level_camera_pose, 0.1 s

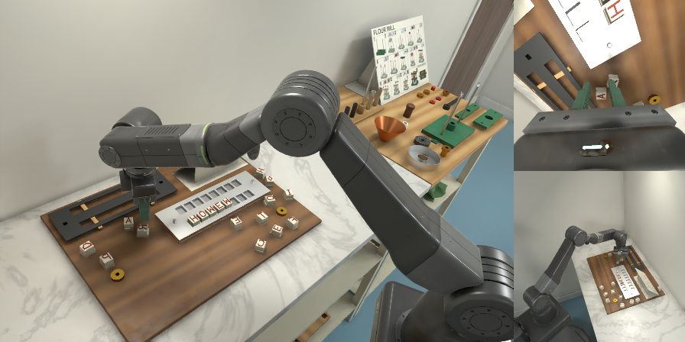R -167 703 677, 1 100 0, 33 -1 -94, 34. Base. Camera 1588, 9 63 77, 99 -14 0
R458676419501600500533499406034 B500500500

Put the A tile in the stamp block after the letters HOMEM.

R451677416500600500527500404034
